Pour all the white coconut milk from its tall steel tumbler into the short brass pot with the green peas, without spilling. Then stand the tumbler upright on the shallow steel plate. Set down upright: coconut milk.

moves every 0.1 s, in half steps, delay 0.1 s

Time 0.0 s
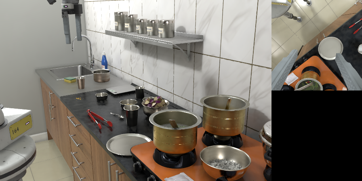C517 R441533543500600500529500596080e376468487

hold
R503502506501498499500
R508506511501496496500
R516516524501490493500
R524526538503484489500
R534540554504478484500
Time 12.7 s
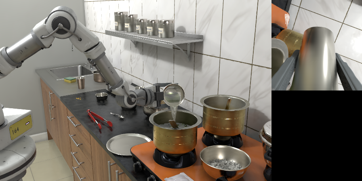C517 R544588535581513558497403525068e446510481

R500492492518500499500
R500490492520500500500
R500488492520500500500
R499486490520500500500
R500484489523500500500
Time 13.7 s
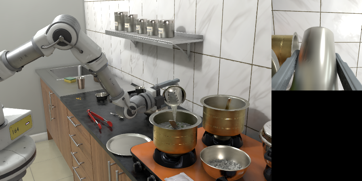C517 R544581529581489558496401487068e449517472

R500480483531500500500
R499486487524498499500
R499490490518500499500
Re504508501
R501500499
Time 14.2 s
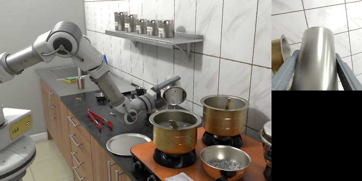C517 R544576526581475553496407463068e451522467

hold
R500500500
hold
hold
hold
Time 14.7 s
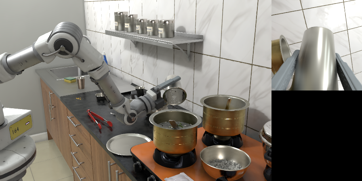C517 R544576526581475553496407463068e451522467

hold
hold
hold
R500500503494500500500
R500500506489500500500
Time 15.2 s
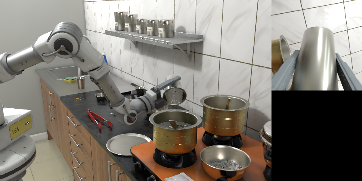C517 R544576526581475553496407463068e451521467

R500502511479500501500
R500506517470500501500
R501506518465500501500
R500506520462500501500
R500504520460500500500
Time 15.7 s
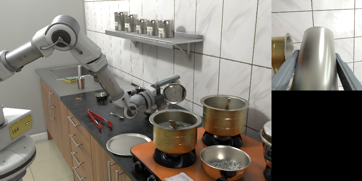C517 R544577529581488558496401485068e448514472

R499504518460500500500
R497506520462498501500
R493506521462496501500
R489506523460496500500
R484504524460494500500e473464538
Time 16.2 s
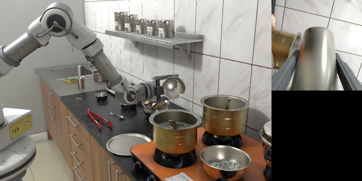C517 R543579534580507560496401517068e444506478

R477506525460492500500
R475506525463490500500
R470504524465490499500
R468504524463488497500
R462504524463488497500
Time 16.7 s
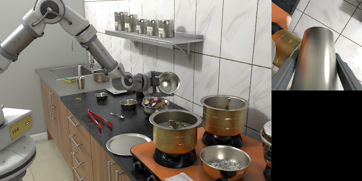C517 R538580540576527559493413548068e437498486

R462506521465488496500
R459508521466486494500
R456510521465482493500
R456514518465482493500
R456518518467482493500
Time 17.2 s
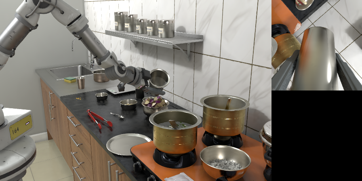C517 R527582546570542557481433572068e429491492

R456520521469482492500
R455524520467480490500
R455528523469480489500
R455534523469480489500
R455538526472478489500e486502545
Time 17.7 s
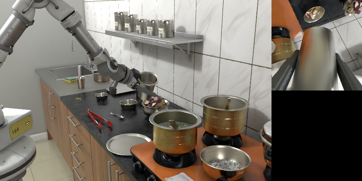C517 R516588551564553555463458583068e424488498

R455542528473476487500e490506550
R456550533475476486500e496514552
R456560535475476486500e501522555
R456572538476476484500e507534561
R456582541479476484500e513546566
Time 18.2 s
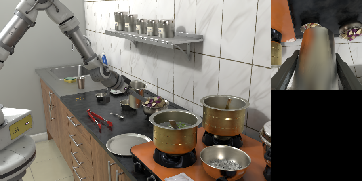C517 R503602560559559554441486579068e423492514

R460594540484478487500e521562569
R469600534490482490500e528572565
R480606523496488496500e538582555
R487608516499494499500
R493606507
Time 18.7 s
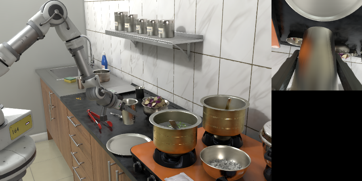C517 R496624568556560557428500570068e428507527

R497602503
R500582500
R500560500
R499540499
R499526499e504524507
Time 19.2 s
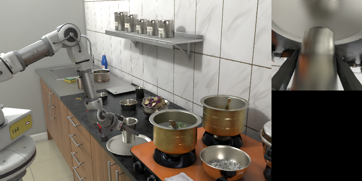C517 R495647569555560558428500569068e437527534

R501512499e500514506
Re499506504
hold
hold
R499504499
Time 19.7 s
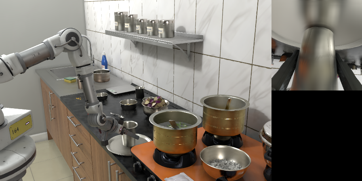C517 R495651569556560558428500569068e437530535

R499504499499500501512
hold
hold
hold
R496496496
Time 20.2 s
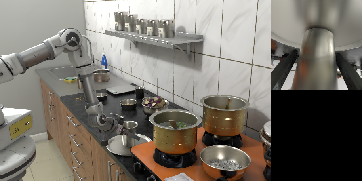C517 R495651569555560557428500569080e437530535

R489492489
R479486476
R469478466
R458466455
R448448445499500501500
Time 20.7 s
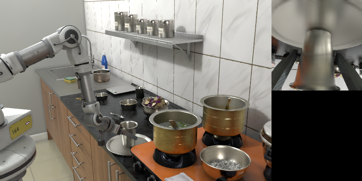C517 R491648564555561557428500569080e436527534

R442436439493498507500e470418473
R442426439486498514500e453394465
R446424444483500517500
R453424451484500516500
R465434462489500511500
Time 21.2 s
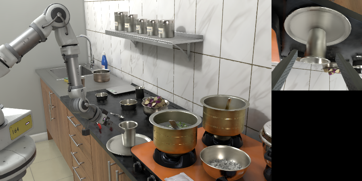C517 R477632550550569552428500569080e428505526

R477452475493500507500
R486472486
R494488494
hold
hold
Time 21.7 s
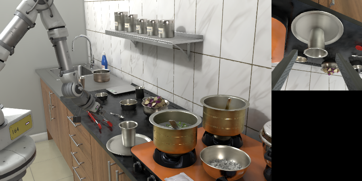C517 R471621543546574548428500569080e419491517

hold
hold
hold
hold
hold
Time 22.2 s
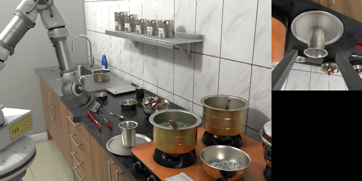C517 R471621544546574548428500569080e419491517

hold
hold
hold
hold
hold
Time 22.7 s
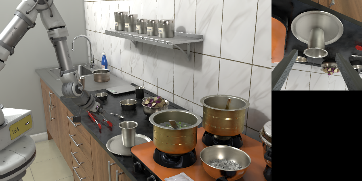C517 R471621544546574548428500569080e419491517

hold
hold
hold
hold
hold
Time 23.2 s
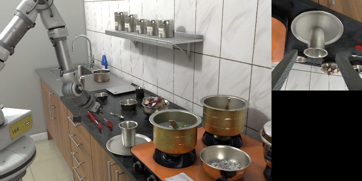C517 R471621544546574548428500569080e419491517

hold
hold
hold
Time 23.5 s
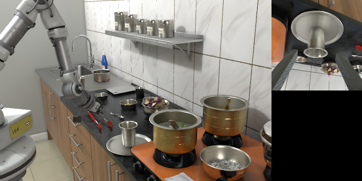C517 R471621544546574548428500569080e419491517

hold
hold
hold
hold
hold
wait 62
done
